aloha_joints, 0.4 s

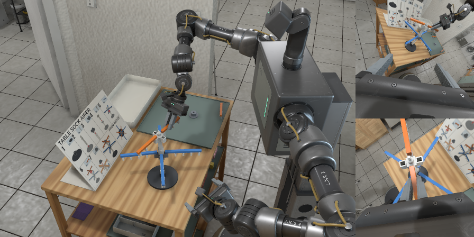R joints 96 35 -110 126 -48 -24 -57, 489 -117 300, 34 38 -86, 75 -66 0, 12. L joints 46 98 -65 133 -21 21 -92, 370 323 389, 34 -79 -52, -77 -55 33, 110. Torso joints 908. Base. Camera 449 1087 1368, 0 -76 -65, -100 1 -1
[0.796, 1.705, -1.131, 2.321, -0.363, 0.375, -1.614, 1.00, 1.674, 0.611, -1.921, 2.192, -0.841, -0.426, -0.992, 0.11, 0.908, 0.000, 0.000, 0.000]

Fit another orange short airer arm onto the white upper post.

[0.796, 1.705, -1.131, 2.321, -0.362, 0.375, -1.614, 1.00, 1.674, 0.612, -1.921, 2.192, -0.841, -0.425, -0.992, 0.34, 0.908, 0.000, 0.000, -0.001]
